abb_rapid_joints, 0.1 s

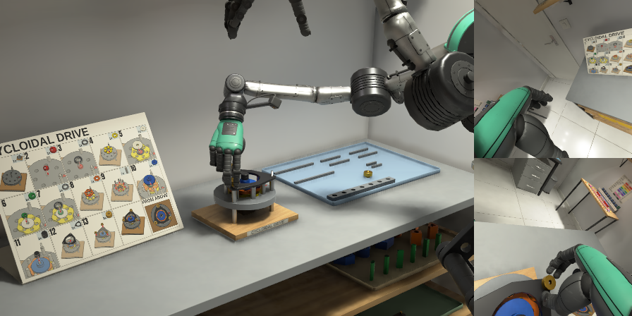R joints 58 28 -29 48 77 -88 -80, 588 -254 935, 1 1 -100, 15 99 1, 29, tips 15 25 124, 24 69 125, 6 69 125, -10 40 66, -21 39 59. L joints 98 27 -38 79 52 -115 30, 540 188 1366, 0 1 -100, -100 0 0, 96, tips 15 12 123, 21 -106 124, 4 -106 125, -13 -107 122, -28 -104 102. Torso joints 329. Base. Camera 624 1385 1572, -2 -94 -34, -100 3 0
T_ROB_R: MoveAbsJ [57.7,28.0,-29.5,48.3,76.6,-88.1,-79.7], vmax, fine, tool0;
T_ROB_R: g_MoveTo 28.9;
T_ROB_R: Set_thumb [14.6,24.8,124.3];
T_ROB_R: Set_index [23.7,68.7,125.4];
T_ROB_R: Set_middle [5.8,68.8,124.7];
T_ROB_R: Set_ring [-10.2,39.8,65.8];
T_ROB_R: Set_little [-21.1,39.3,59.3];
T_ROB_L: MoveAbsJ [97.8,26.9,-38.4,79.4,51.7,-115.1,30.3], vmax, fine, tool0;
T_ROB_L: g_MoveTo 96.0;
T_ROB_L: Set_thumb [15.1,12.0,123.1];
T_ROB_L: Set_index [21.1,-105.7,124.2];
T_ROB_L: Set_middle [4.0,-106.2,125.3];
T_ROB_L: Set_ring [-12.5,-106.9,121.5];
T_ROB_L: Set_little [-28.1,-104.4,102.2];
Set_torso [329.0];
Set_base [0.0,0.0,0.0];

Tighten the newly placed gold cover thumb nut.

T_ROB_R: MoveAbsJ [57.7,28.0,-29.5,48.3,76.5,-88.0,-79.5], vmax, fine, tool0;
T_ROB_R: g_MoveTo 29.1;
T_ROB_R: Set_thumb [13.9,25.0,124.3];
T_ROB_R: Set_index [23.7,68.1,125.3];
T_ROB_R: Set_ring [-10.4,40.1,65.2];
T_ROB_R: Set_little [-20.8,39.3,59.3];
T_ROB_L: MoveAbsJ [97.8,26.9,-38.4,79.3,51.7,-115.0,30.2], vmax, fine, tool0;
